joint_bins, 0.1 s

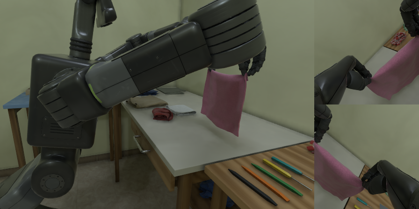R joints 129 31 -90 86 80 -74 49, 616 -101 1097, 17 3 -99, 97 17 17, 0, tips 15 41 124, 23 52 126, 2 49 126, -12 47 121, -28 49 110. L joints 134 32 -98 87 84 -69 49, 616 106 1094, 17 -3 -99, -97 17 -17, 0, tips 14 -38 124, 22 -49 125, 4 -51 125, -12 -47 121, -28 -49 109. Torso joints 172. Base. Camera 136 -632 1139, 27 93 -26, 96 -27 4

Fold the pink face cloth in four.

128 128 128 128 128 128 128 0 128 128 128 128 128 128 128 128 128 128 128 128 128 128 128 128 128 128 128 128 128 128 0 128 128 128 128 128 128 128 128 128 128 128 128 128 128 128 128 128 128 128
